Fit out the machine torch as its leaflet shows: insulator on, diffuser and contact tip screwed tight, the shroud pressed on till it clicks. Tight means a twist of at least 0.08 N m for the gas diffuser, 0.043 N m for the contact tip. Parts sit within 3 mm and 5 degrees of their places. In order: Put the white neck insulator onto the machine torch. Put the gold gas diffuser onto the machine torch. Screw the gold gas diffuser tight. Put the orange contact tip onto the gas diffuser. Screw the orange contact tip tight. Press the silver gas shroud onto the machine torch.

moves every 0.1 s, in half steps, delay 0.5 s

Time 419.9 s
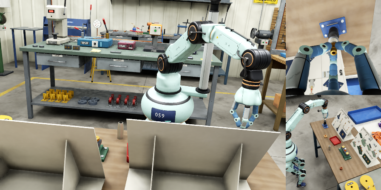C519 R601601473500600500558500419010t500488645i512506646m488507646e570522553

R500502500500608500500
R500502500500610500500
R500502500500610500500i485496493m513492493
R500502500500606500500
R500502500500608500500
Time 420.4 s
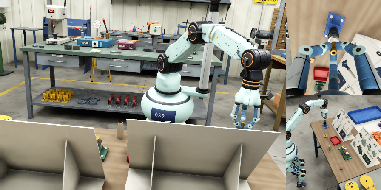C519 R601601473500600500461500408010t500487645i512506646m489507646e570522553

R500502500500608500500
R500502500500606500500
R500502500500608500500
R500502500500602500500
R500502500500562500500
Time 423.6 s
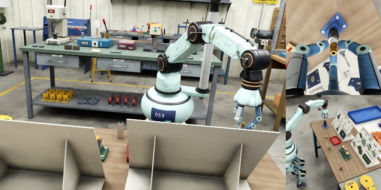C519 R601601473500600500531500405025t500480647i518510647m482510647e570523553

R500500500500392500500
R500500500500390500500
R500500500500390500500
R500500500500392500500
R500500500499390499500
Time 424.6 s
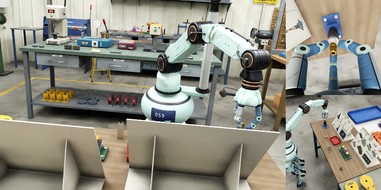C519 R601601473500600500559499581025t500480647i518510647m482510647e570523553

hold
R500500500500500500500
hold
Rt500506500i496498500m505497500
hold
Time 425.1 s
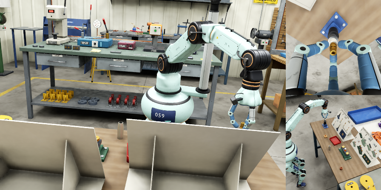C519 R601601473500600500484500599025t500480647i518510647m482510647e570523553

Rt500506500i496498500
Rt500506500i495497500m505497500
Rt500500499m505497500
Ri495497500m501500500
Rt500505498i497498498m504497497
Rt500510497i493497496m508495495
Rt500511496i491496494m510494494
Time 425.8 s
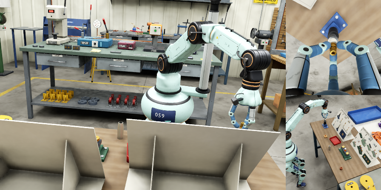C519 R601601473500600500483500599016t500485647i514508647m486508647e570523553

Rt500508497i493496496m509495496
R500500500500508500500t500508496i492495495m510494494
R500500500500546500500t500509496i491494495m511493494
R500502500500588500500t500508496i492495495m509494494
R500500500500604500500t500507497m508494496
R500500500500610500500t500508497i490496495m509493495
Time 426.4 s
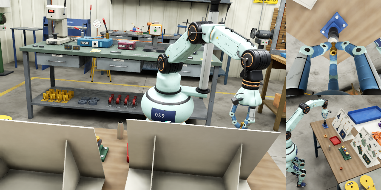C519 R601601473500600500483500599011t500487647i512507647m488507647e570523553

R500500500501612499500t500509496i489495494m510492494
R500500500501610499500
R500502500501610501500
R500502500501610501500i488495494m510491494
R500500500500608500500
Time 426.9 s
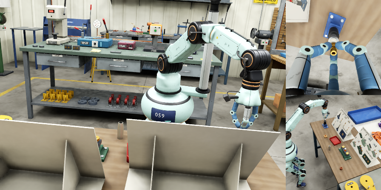C519 R601601473500600500536500593011t500487647i512506646m489508647e570523553

R500500500500610500500
R500502500501610499500
R500502500501610499500
R500500500500608500500
R500502500500610500500
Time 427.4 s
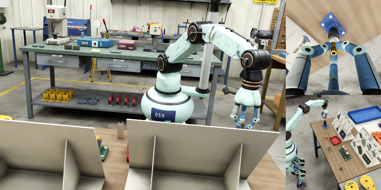C519 R601601473500600500600500505010t500488647i512507646m489507647e570522553

R500502500500610500500
R499500499500608500500
R499502499500610500500
R499502499500608500500
R499502499500610500500
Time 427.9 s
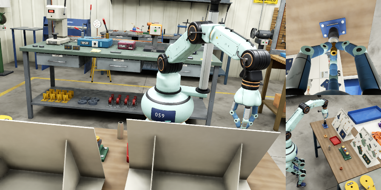C519 R601601473500600500563500422010t500488647i512507646m488507647e570522553

R500502500500610500500
R500502500500610500500
R499502499500610500500
R499502499500610500500
R499502499500612500500
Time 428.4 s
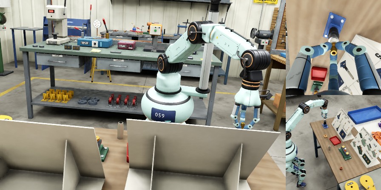C519 R601601473500600500465500406010t500488647i512507646m489507647e570522553

R499502501500610500500
R499502501501610501500
R500502500501608501500
R500502500500600500500
R499502501500562500500
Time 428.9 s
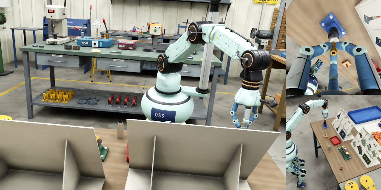C519 R601601473500600500401500484010t500488647i512507646m489507647e570523553

R499502501500524500500
hold
hold
R500502500501498501500t500507497i491497495m508494495
Rt500502499i497499499m503498499
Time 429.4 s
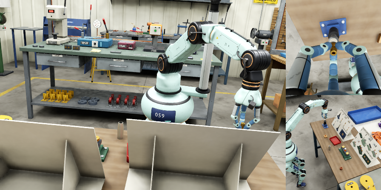C519 R601601473500600500434500575010t500487647i512507646m488507647e570522553

R499502501500496500500t500499500i501500500m499501500
R499500501500486500500t500497500i503501500m497501500
R500502500500452500500t500495500i504503500m496502500
R500502500500416500500t500493500i506504500m494503500
R500500500500396500500t500494499i504503500m496502499
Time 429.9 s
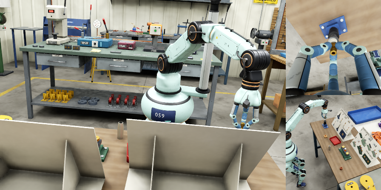C519 R601601473500600500442500582010t500487647i512507646m488507647e570522553

R500498500500394500500t500497500m498501500
R500500500500392500500
R500500500499390499500t500501500
R500500500499390499500
R500500500500392500500
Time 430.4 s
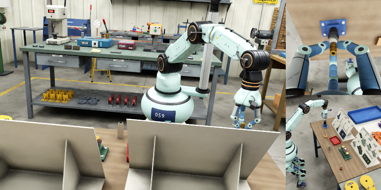C519 R601601473500600500417500556020t500482647i516509646m484509647e570523553

R500500500500390500500
R500500500500390500500
R500500500500390500500
R500500500500392500500
R500500500499390499500
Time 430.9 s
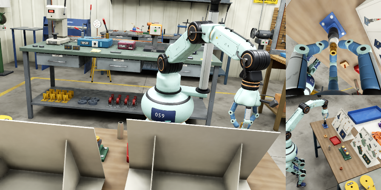C519 R601601473501600500409500458025t500479647i518510646m482510647e569522553

R500500500499390499500
R500500500500392500500
R500500500500392500500
R500500500500390500500
R500500500499390501500
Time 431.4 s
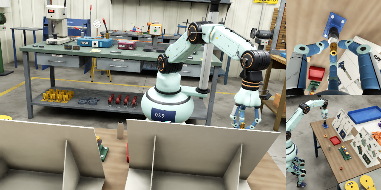C519 R601601473500600500490500401025t500479647i518510646m482510647e570523553

R500500500499390501500
R500500500500392500500
R500500500500390500500
R500500500500392500500
R500500500500392500500
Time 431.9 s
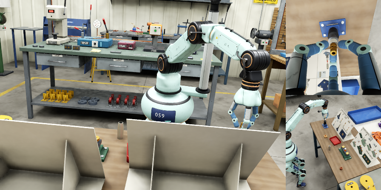C519 R601601473501600500581500441025t500479647i518510646m482510647e569523553

R500500500499390499500
R500500500499390499500
R500500500500390500500
R500500500500392500500
R500500500500398500500
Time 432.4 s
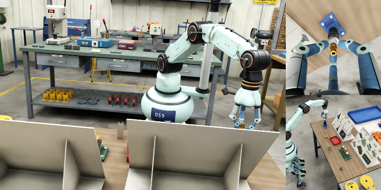C519 R601601473500600500592500540025t500479647i518510646m482510647e570523553

R500500500500436500500
R500500500499478499500
hold
hold
Rt500505500i496498500m505497500
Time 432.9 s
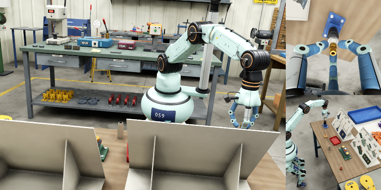C519 R601601473500600501512499599025t500479647i518510646m482510647e570523553

hold
Rt500505500i496498500m505497500
Rt500505500i496497500m506497499
Rt500505500i496497500
Rt500500499i496497500m501500499
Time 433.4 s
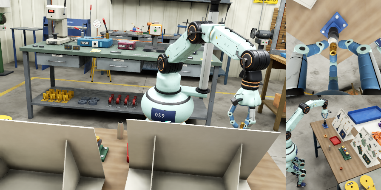C519 R601601473501600500483500599025t500479647i518510646m482510647e569522553

Rt500502499i499500500m502499499
Rt500505497i495497497m507496496
Rt500509497i493496496m510494495
Rt500508497i493496496
R500500500500508500500
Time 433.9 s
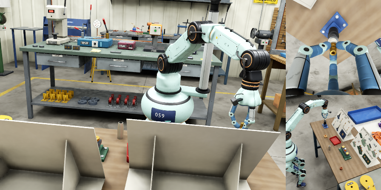C519 R601601473501600500483500599013t500486647i513507647m487507647e569522553

R500500500501546501500
R500500500501586501500
R499502499500606500500
R499500499500608500500t500508496i491495495m510493495
R500500500501610501500t500509496i490494494m511492494
R500502500501610501500i489494494
R500502500500612500500
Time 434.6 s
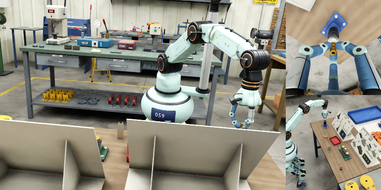C519 R601601473500600500498500600011t500486647i512507646m488507647e570523553

R500500500500610500500m511491494
R499500499500608500500
R499502499501610501500
R499502501501610501500
R499502501500610500500
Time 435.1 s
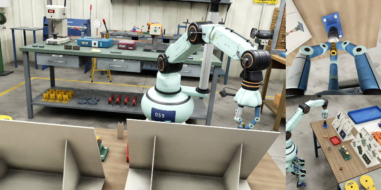C519 R601601473500600500590500544010t500487647i512507646m489507647e570523553

R500502500501612499500
R500502500501608499500
R500502500500608500500
R500502500500610500500
R500502500500610500500
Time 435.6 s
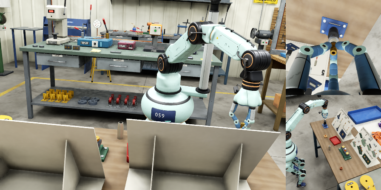C519 R601601473500600500589500455010t500487647i512507646m489507647e570523553

R500502500501612499500
R500502500501610499500m509491494
R500502500500608500500
R500502500501608501500
R500502500500612500500
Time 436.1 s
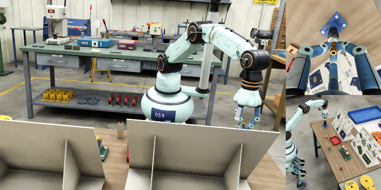C519 R601601473500600500506500400010t500487647i512506646m489507647e570523553

R500502500500612500500
R500502500500610500500
R500502500500610500500
R500502500500608500500
R500502500500608500500
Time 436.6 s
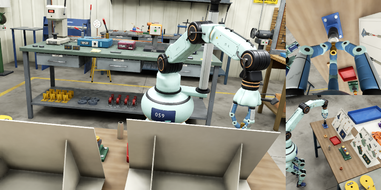C519 R601601473500600500411500454010t500487647i512506646m489506647e570523553

R499502499500602500500
R499502499500562500500
R500502500500522500500
hold
hold
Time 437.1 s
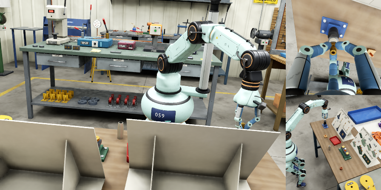C519 R601601473500600500416500554010t500486647i512506646m489506647e570522553

Rt500507497i492496496m508494496
R499502499t500502499i497499499m503498499
R499502499501496501500t500499500i501501500m499500500
R499502499500488500500t500497500i503502500m497501500
R500502500500456500500t500495500i505503500m496502500
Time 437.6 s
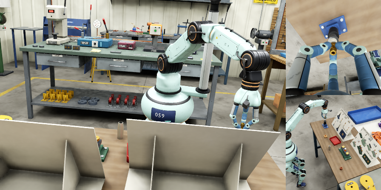C519 R601601473501600500443501582010t500487647i512506646m489506647e569522553

R500500500500422500500t500493499i507504500m494504499
R501500499500406500500t500496499i504502500
R501500499499404499500m497502500
R500500500499402499500m499501500
R497500500500402500500
R500500500500400500500
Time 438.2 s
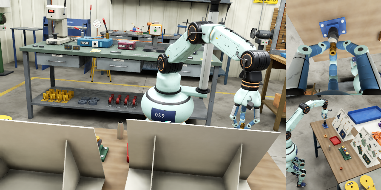C519 R601602473500600501425500566018t500482647i515509647m485508647e569523553

R500500500499400499500
R500500500499400499500
R500500500500402500500
R500500500500402500500
R500500500500400500500
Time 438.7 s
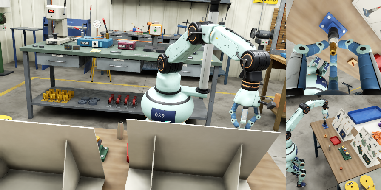C519 R601602473500600501402500480026t500479646i518510647m482510647e570523553

R500500500500400500500
R500500500500400500500
R500500500499400499500
R500500500499410499500
R500500500500442500500
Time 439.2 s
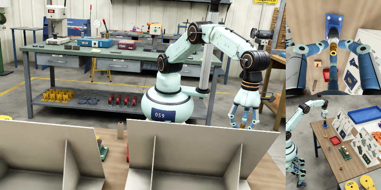C519 R601602473500600500459500409026t500479646i518510647m482510646e570523553

hold
hold
hold
Rt500504500i496498500m504498500
hold
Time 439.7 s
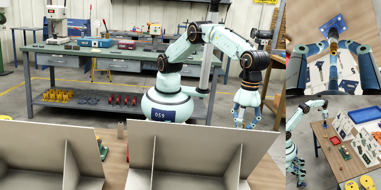C519 R601602473501600500544500410026t500479646i518510647m482510646e569522553

Rt500504500i496498500m504498500
Rt500504500i495498500m504497500
Rt500504500i496498500m504497500
Rt500504500i496497500m504497500
Rt500501500i499499499m501500499
Rt500503498i495497497m505497497
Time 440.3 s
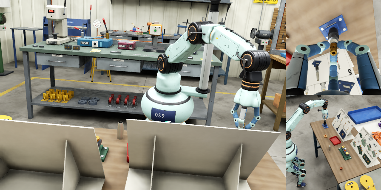C519 R601602473500600500547500412019t500483646i515509647m485509647e570523553

Rt500506497i491495495m509495495
Rt500508496i488493494m512494494
R500500500500518500500m511494494
R500500500500552500500i489494494
R500500500500576500500
R500500500500584500500
R500500500500584500500
R500500500500584500500
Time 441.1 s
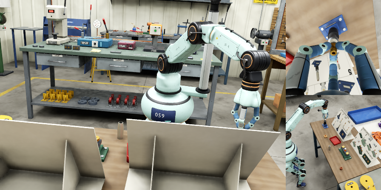C519 R601602473500600500547500412011t500486646i512507646m488506646e570523553

R500500500500584500500
R500500500500584500500
R500500500500564500500
R499500499500530500500
hold
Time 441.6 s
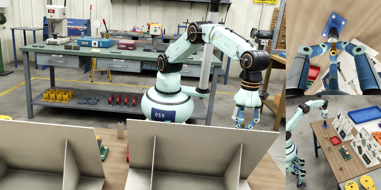C519 R601602473500600500483500401011t500486646i512506647m489507646e570523553

Ri488496494m509493495
hold
R500500500500508500500t500512493i482493489m514490490
R500500500500520500500t500517490i476490484m520487485
R500500500500530500500t500518490i475490484m521486485
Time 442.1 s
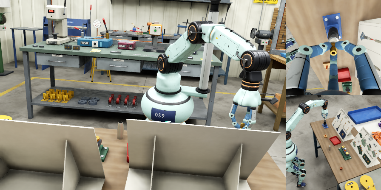C519 R601602473500600500430500429011t500486646i512505646m489507646e570522553

R499500499500532500500i475490484
R499500499500532500500t500517491
R499500499500532500500
R499500499501532501500
R499500499501532501500i474492484m519485486
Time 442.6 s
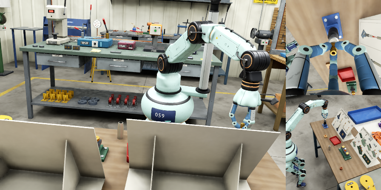C519 R601602473500600500423500436009t500487645i512505646m490506646e569522553

R499500499500532500500
R499500499500532500500i473494484m517484486
R499500499500528500500
R499500499500520500500
R499500499500514500500t501517490i473495484m517482486
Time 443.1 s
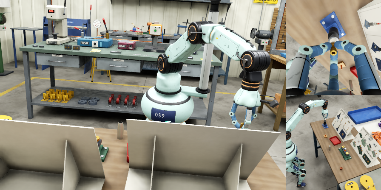C519 R601602473500600500407500462009t500487645i513504646m491507645e570523553

R499500499500512500500
R499500499500510500500
R500500500500510500500t501517490i473497484m516480485
R500500500500512500500
R500500500500512500500
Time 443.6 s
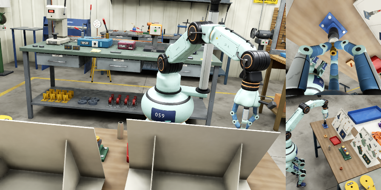C519 R601602473500600500401500485009t500487646i512503646m491508646e570523553

R500500500500498500500
Rt501517490i472498484m516479485
hold
hold
Rt501517490i472498484m516478484
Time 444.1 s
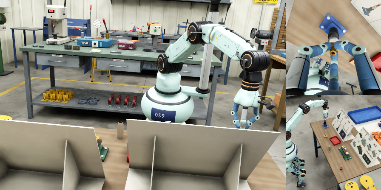C519 R601602473501600500400501495009t500487645i512503646m491508646e570523553

Rt501514493i477497488m515483488
Rt500505497i491499496m505493496
Rt500499500i501500500m499500500
Rt500497500i502502500m497501500
Rt500495500i503503500m496502500
Rt500490500i508508500m490504500
Rt500492500i508508500
Rt500495501i505506501m493502501
hold
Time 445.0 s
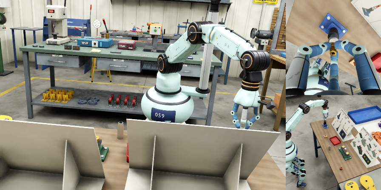C519 R601602473500600500400500493012t500486646i513503646m489509646e570523553

hold
hold
hold
hold
R501500499
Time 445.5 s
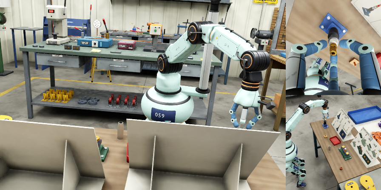C519 R601602473501600500400501494032t500476646i521512647m479513647e570523553

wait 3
R499480501t500502499i497498499m503498499
R494464503500498500500t500506498i492495497m508495497
R472464512500488500500t500503499i496498498m504497498
R448474523500478500500t500506498i492496497m508495497
R429480532499470499500t500498501i503502501m497502501
R419486537497466500500i504502502
